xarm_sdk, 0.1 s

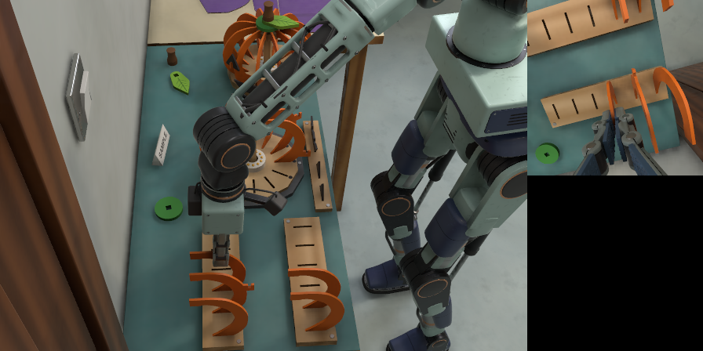R 589 287 934, 6 -2 -100, 13 99 -1, 3. Base. Camera 641 892 1848, -13 -63 -76, -98 19 1
arm.set_servo_cartesian([589.0, 287.5, 933.5, -179.6, 3.4, 172.4])
arm.set_gripper_position(19)
base.move(0.0, 0.0, 0.0)

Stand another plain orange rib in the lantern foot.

arm.set_servo_cartesian([589.0, 287.5, 942.5, -179.6, 3.4, 172.4])
arm.set_gripper_position(0)
base.move(0.1, 0.0, 0.0)
